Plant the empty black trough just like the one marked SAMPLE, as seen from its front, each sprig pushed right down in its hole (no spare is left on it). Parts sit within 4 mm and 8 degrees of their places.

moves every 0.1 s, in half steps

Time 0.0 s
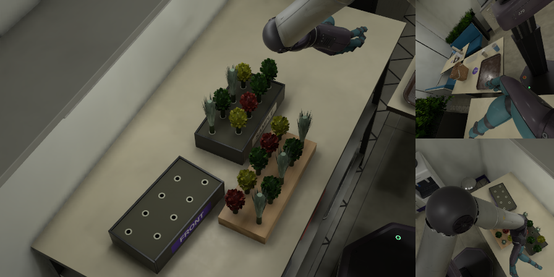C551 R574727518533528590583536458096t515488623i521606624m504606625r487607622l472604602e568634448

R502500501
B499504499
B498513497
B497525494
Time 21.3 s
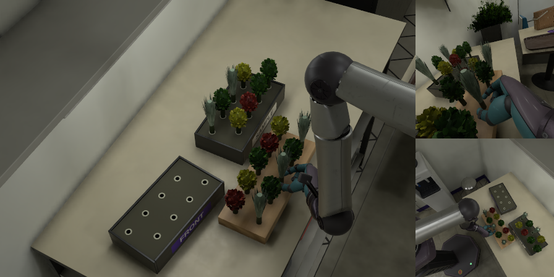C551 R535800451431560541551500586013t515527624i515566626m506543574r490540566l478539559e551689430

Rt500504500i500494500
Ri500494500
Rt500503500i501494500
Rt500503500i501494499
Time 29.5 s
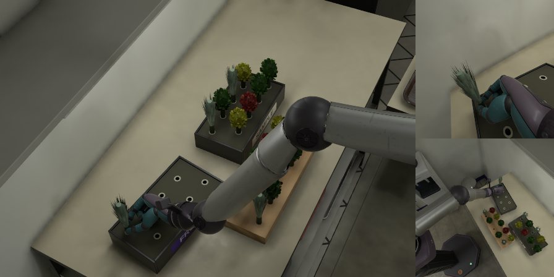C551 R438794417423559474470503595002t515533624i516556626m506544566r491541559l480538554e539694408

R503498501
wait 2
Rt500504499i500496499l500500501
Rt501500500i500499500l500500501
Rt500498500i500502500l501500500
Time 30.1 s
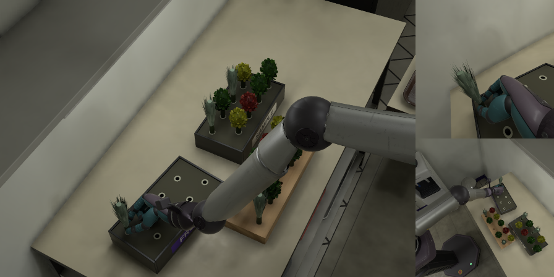C551 R438794417424559474470504595003t515532624i516557626m506544566r491541559l479538554e539694408

Rt500496500i500504500l500500499
Rt499490500i499514499m500500502r500500502l500500501
Rm500500505l500500503
Rt500496500i499508500m500500505l500500503
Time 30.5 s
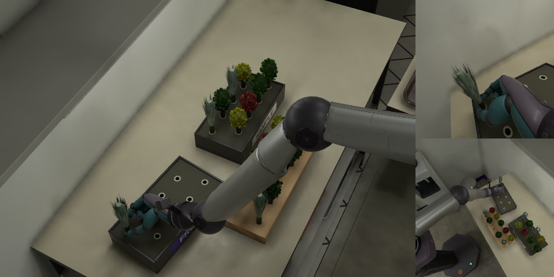C551 R438794417424559474470504595017t515524624i516567625m506544568r491541560l479538555e539694408

Rm500500505r499500502
Rm500500502l500500501
Rt500501500m500500502r500500502l500500501
Rm500500502r500500502l500500501
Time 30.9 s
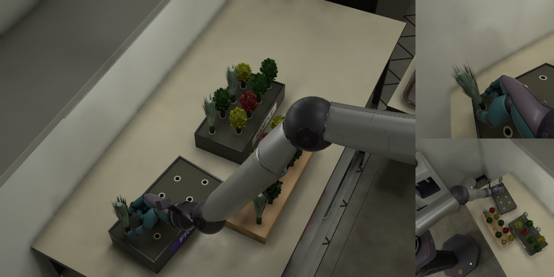C551 R438794417424559474470504595018t515524624i515570626m506543573r490540562l479538557e539694408

Rr500500502
Rr500500502l500501501
Rr500500502
Rr500500502l500501501
hold
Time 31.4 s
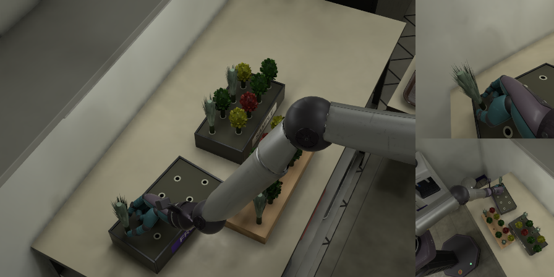C551 R438794417424559474470504595017t515524624i515570626m507543574r490540566l478539559e539694408

hold
R516486507
R530476512
R548462518
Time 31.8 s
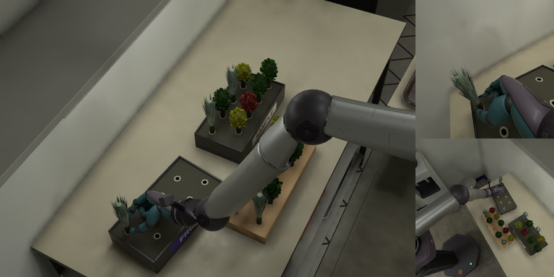C551 R441792418424559474470503595017t515524624i515570626m507543574r490540566l478539559e540691409

R559454519
R574440524500504500500
R590432526500506500500
R605428525500510500500
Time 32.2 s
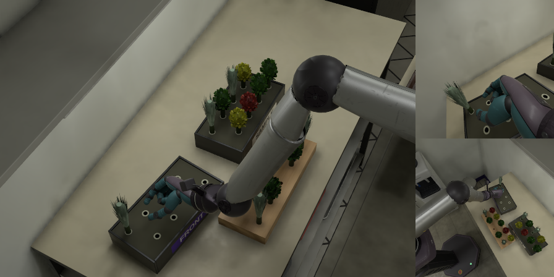C551 R455781422423559476473503596017t515524624i515570626m507543574r490540566l478539559e543676416

R614430526500512500500
R617436524502512499500
R621442523502514499500
R627452521502514499500
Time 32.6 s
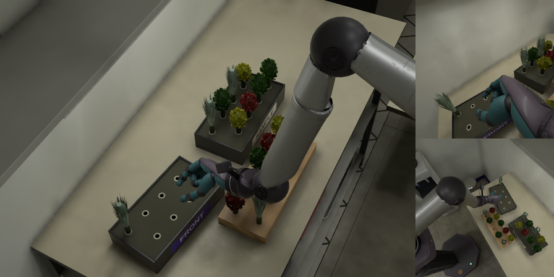C551 R476770427422560483481503598017t515524624i515570626m507543574r490540566l478539559e550660421

R628458520503516501500
R632468518501516502500
R633474516500518500500
R635484515502518499500
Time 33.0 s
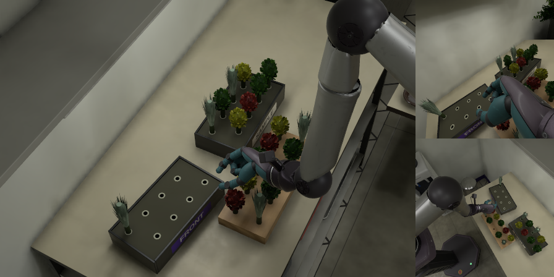C551 R496765429420560491490502599017t515524624i515570626m507543574r490540566l478539559e556652424

R635492515502516499500
R635502515502516499500
R633512514503516501500
R626528514503516501500
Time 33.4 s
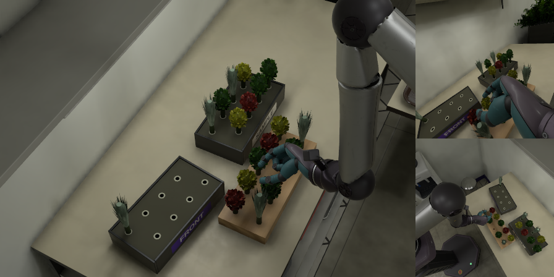C551 R523765432420560501501500600017t515524624i515570626m507543574r490540566l478539559e559652429

R617542512500514500500
R597558511500512500500
R576570508500510500500
R550580506502508499500e482608514
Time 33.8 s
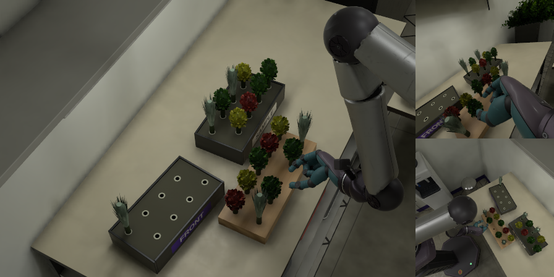C551 R540776435421560506508500600017t515524624i515570626m507543574r490540566l478539559e558668436

R527584504502506499500
R510574503
R503558501500504500500
R500532500
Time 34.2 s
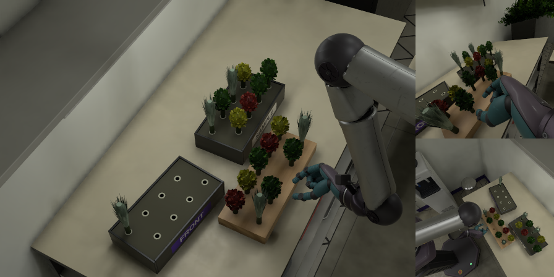C551 R541788435421560509511500599017t515524624i515570626m507543574r490540566l478539559e556683436

hold
R500502500500500500500
hold
hold
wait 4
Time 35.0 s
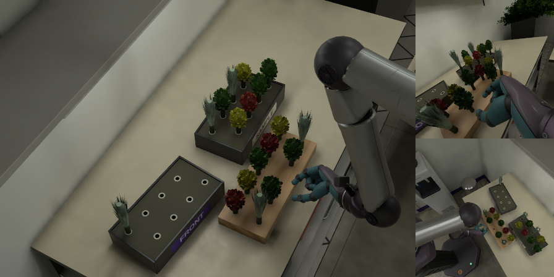C551 R541789435421560509511500599017t515524624i515570626m507543574r490540566l478539559e555685436

R486510501
R467524503
R449538503
R444542505
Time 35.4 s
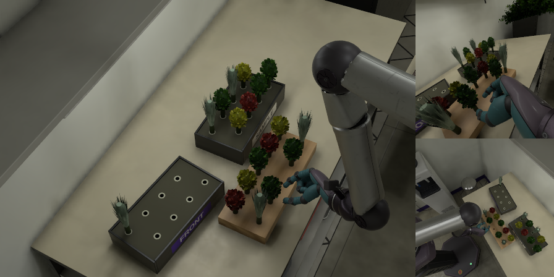C551 R535794436421560509511500599017t515524624i515570626m507543574r490540566l478539559e554687435

R450538505
R461528505
R475518501
R486512501
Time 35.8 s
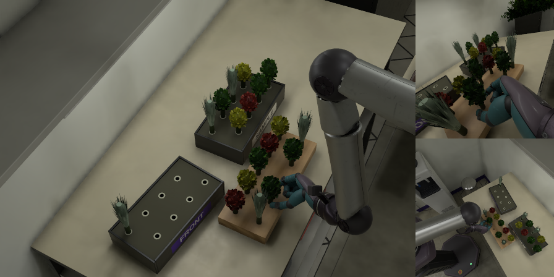C551 R528799437421560509511500599017t515524624i515570626m507543574r490540566l478539559e553690434

R492506501
hold
hold
hold
Rt500505500i500493499
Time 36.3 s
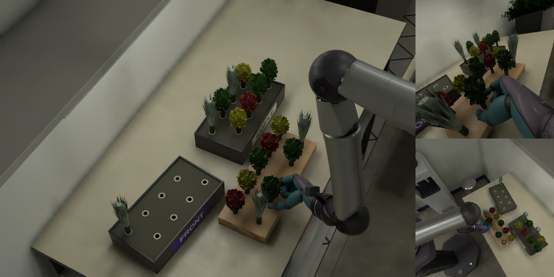C551 R527800437421560509511500599017t515524624i515569626m507543574r490540566l478539559e553691433

hold
Ri500494500
Rt500504500i500496500
Rt500504500i500496500
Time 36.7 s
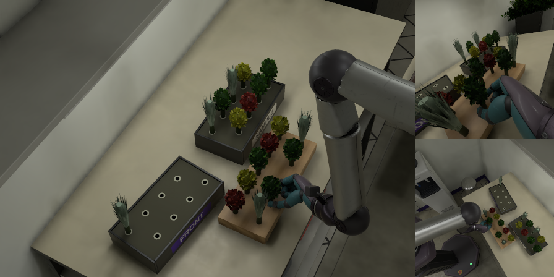C551 R527800437421560509511500599008t515530624i515562625m507543574r490540566l478539559e553691433

Ri501495500
Rt500504500i501495500
Rt500504500i501495500
Rt500502500i499500500
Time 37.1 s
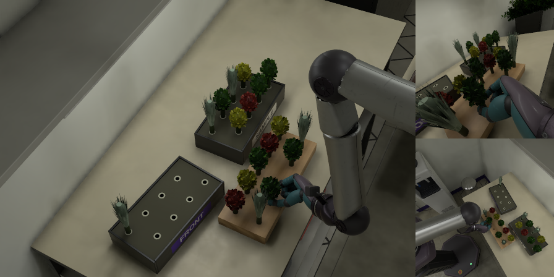C551 R527800437421560509511500599003t515533625i516559626m507543574r490540566l478539559e553691434

Rt500503499i500495498m500500499
Rt500507497i501490496m500500497r500500497l501501498
Rt501508497
Rm500500497r500500497l501501497
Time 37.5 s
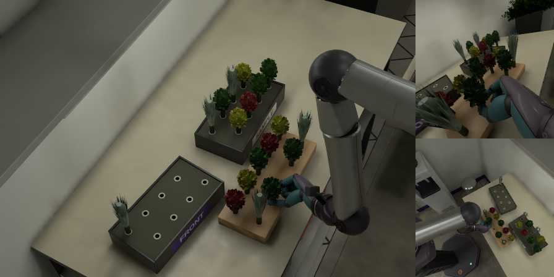C551 R527800437421560509511500599002t515534624i516557625m507544571r490540563l479540557e553691434

Rt501508498m500500497r500500497
Rm500500497r500500497l500500498
Rm500500497r500500497l500500498
hold
Rm500500497r500501497l500501498
Rl501499499
hold
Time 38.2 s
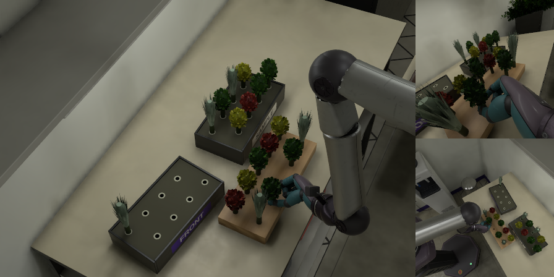C551 R527800437421560509511500599002t515534624i516557625m507544566r490541558l479540553e553691434

Rl501499500
Rl501499500
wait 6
R502484499
R502468499
R502452499
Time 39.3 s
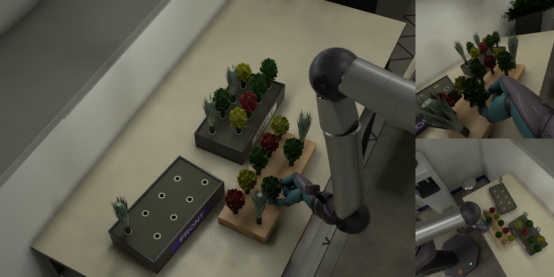C551 R527797437421560509511500599002t515534624i516557625m507544566r490541558l479539553e553688434

R502444499
R500426500500498500500
R496408501500496500500
R482398503501494502500
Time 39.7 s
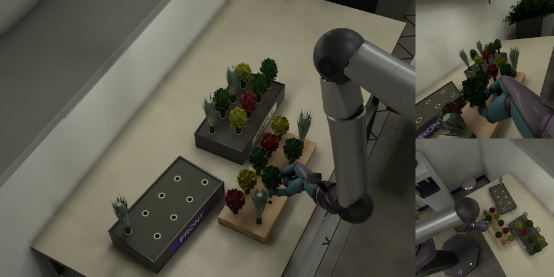C551 R526785437421561508510500599002t515534624i516557625m507544566r490541558l479539553e555676434

R462400502501492502500
R435422504500490500500
R410448506500488500500
R390476505500488500500
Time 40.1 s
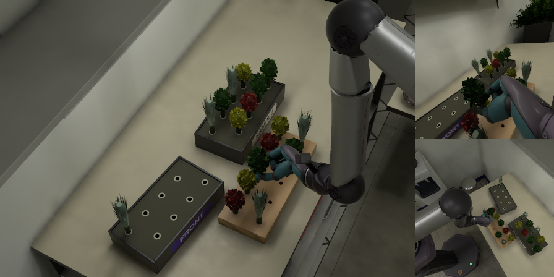C551 R516771437420560504504500600002t515534624i516557625m507544566r490541558l479539553e558658431

R379496505500486500500
R376508502500486500500
R374514497500486500500
R375516494500486500500
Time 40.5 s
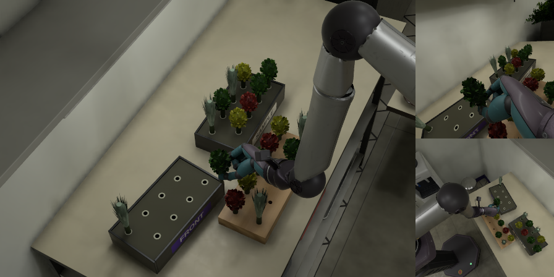C551 R494771438420560497496499600002t515534624i516557625m507544566r490541558l479539553e555659427

R374516492500488500500
R376516491500488500500
R377514489500490500500
R385512488500490500500
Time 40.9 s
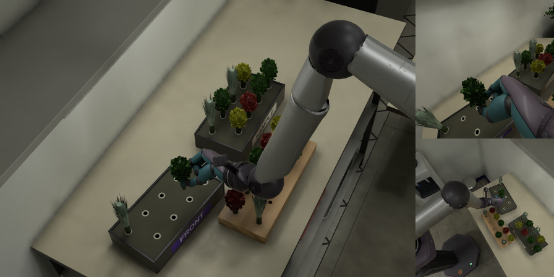C551 R470775436421560491488499599002t515534624i516557625m507544566r490541558l479539553e549665423

R398512487500492500500
R420508489
R445504492
R472502494
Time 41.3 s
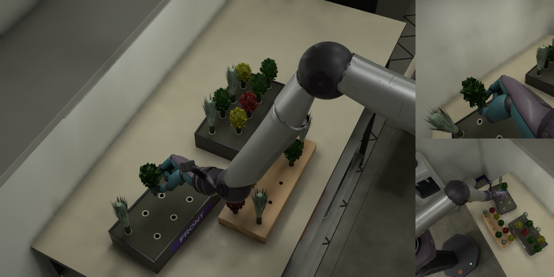C551 R455776434421560488485500599002t515534624i516557625m507544566r490541558l479539553e545672418

hold
R500500500
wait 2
R503498501
R502500499
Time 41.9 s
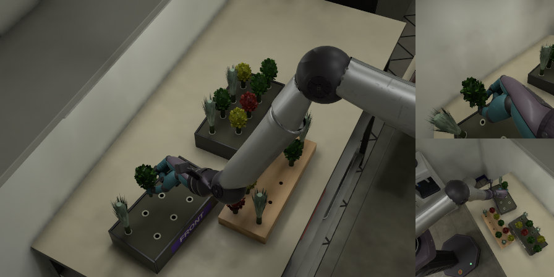C551 R453777434421560488485499599002t515534624i516557625m507544566r490541558l479539553e544673417

R493508492498500501500
R483518483496500500500
R478530477493500499500
R478536478493500499500
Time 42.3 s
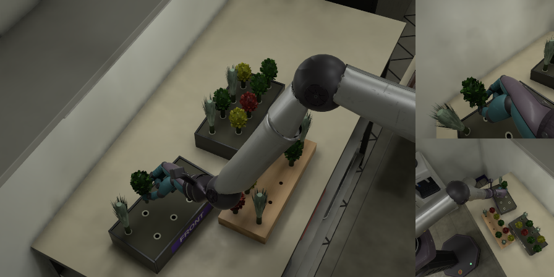C551 R449781431422560487485502599002t515534624i516557625m507544566r490541558l479539553e543676416

R485538484
R493532492497500499500
R499526498
R503522501
